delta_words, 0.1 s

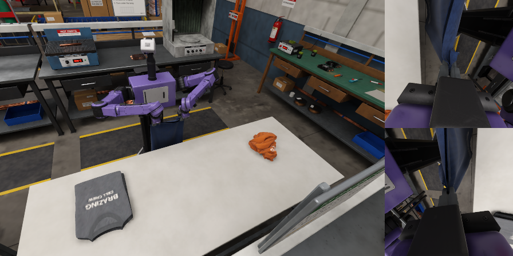R -210 859 971, -17 92 36, 40 40 -82, 4. L -20 884 1076, -17 92 35, -41 -39 83, 8. Base. Camera 1909, 5 67 74, 100 -7 0

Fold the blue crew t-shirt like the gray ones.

R right 17 down 21 near 41 tipnear 3 tipright 1 close 4 L right 16 down 19 near 39 tipnear 3 cw 1 tipright 1 close 1 B500500500
